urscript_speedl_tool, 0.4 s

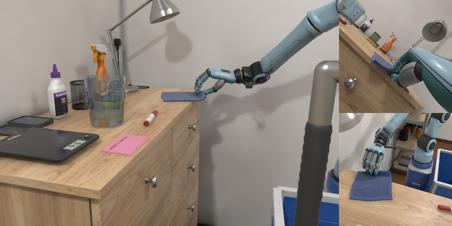R 131 258 1283, -66 73 17, -75 -66 -3, 0, tips 19 51 146, 27 66 148, 4 63 147, -15 63 145, -33 65 130. Camera 1156, 0 26 97, 100 0 0

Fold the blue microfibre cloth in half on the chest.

speedl(in_tool([-0.001, 0.001, -0.001, 0.00, 0.00, 0.00]), a=5)
rq_move(255)
set_thumb([0.000, 0.000, 0.000])
set_index([0.000, -0.003, 0.001])
set_middle([0.000, -0.003, 0.000])
set_ring([0.000, -0.006, 0.000])
set_little([0.000, -0.005, 0.000])
